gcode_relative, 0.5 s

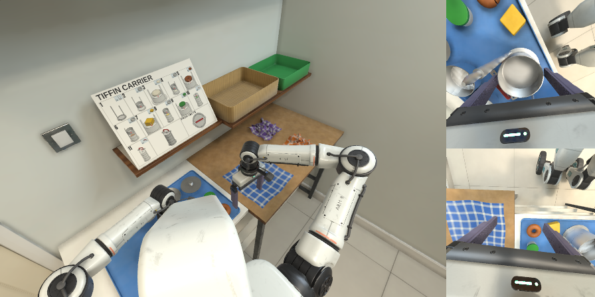R 379 -363 157, 0 0 -100, 0 100 0, 128. L 469 -62 87, 0 0 -100, -96 28 0, 128. Base. Camera 38 -4 900, 59 -43 -69, -62 -78 -5

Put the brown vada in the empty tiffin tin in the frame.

T2 G91 G1 X-0.1 Y0.3 Z71.6
